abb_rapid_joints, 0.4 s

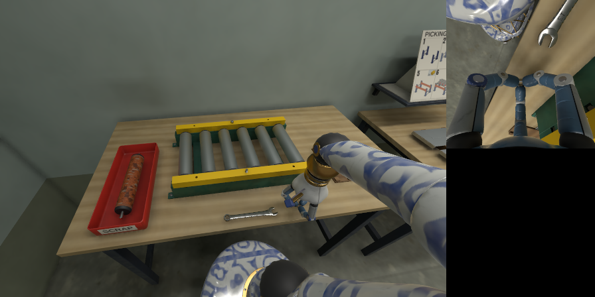R joints -23 -23 -46 137 -19 61 -8, 261 -135 28, 0 0 -100, 100 -4 0, 8, tips 0 -12 131, 10 6 132, -10 6 132. Torso joints 347. Base. Camera 21 139 554, 71 -10 -70, -14 -99 0
MoveAbsJ [-23.3,-23.3,-45.8,137.0,-19.0,61.3,-8.3], vmax, fine, tool0;
g_MoveTo 7.7;
Set_thumb [0.0,-11.5,131.4];
Set_index [10.5,6.1,131.6];
Set_middle [-10.5,5.8,131.7];
Set_torso [346.6];
Set_base [0.0,0.0,0.0];

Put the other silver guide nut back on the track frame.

MoveAbsJ [-23.7,-27.3,-38.7,125.5,-17.3,77.7,-11.0], vmax, fine, tool0;
g_MoveTo 0.0;
Set_thumb [0.0,-0.4,123.2];
Set_index [-5.3,-2.9,118.3];
Set_middle [5.4,-3.0,118.1];
Set_base [0.1,-0.1,0.0];
